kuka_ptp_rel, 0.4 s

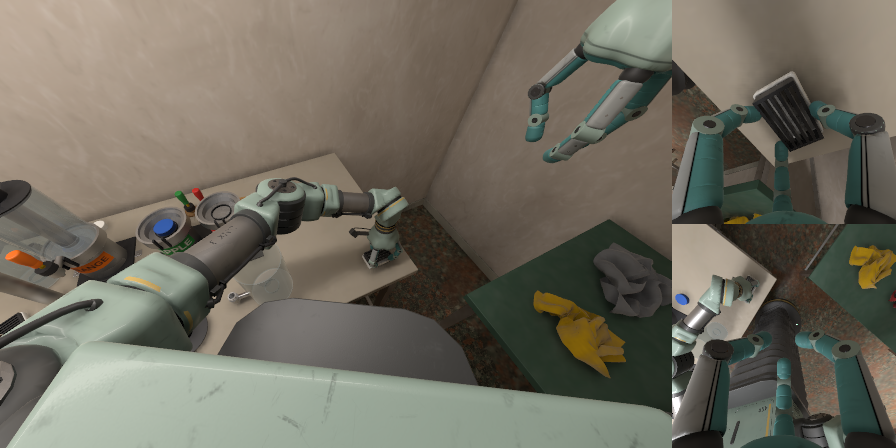R joints 126 49 -87 108 -112 142 -25, 384 -253 1352, 0 0 -100, -82 -58 0, 32, tips 0 -24 147, 20 12 146, -21 12 146. L joints 69 -6 -102 60 -123 83 76, 468 -104 854, -9 -5 -99, 86 51 -10, 58, tips 0 40 147, 28 -21 146, -29 -21 146. Torso joints 499. Base. Camera 100 5 1525, 58 6 -81, 10 -100 0

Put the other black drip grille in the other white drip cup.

R: PTP_REL {A1 -0.02, A2 -0.08, A3 0.02, A4 -0.03, A5 0.00, A6 -0.01, A7 0.05}
R: GRIP(31.9)
L: PTP_REL {A1 0.21, A2 -0.79, A3 -2.26, A4 2.16, A5 -3.85, A6 -0.16, A7 4.96}
L: GRIP(42.5)
L: SET_thumb({thumb_x 0.0, thumb_y -2.7, thumb_z -0.2})
L: SET_index({index_x -2.5, index_y 1.2, index_z -0.3})
L: SET_middle({middle_x 4.7, middle_y 2.0, middle_z -0.9})
